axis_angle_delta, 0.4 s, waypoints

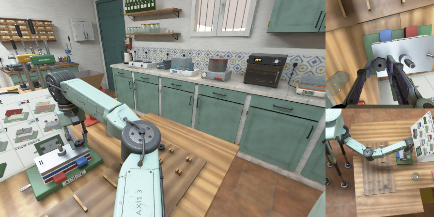R 836 -115 985, 0 0 -100, 0 100 0, 36. Base. Camera 227 -58 1368, 70 -57 -43, -63 -77 0

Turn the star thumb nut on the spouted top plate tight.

position: 0.0 0.0 0.0; rotation: 0.00 0.00 -1.00 9.2; gripper: 3.0
base: 0.0 0.0 0.0
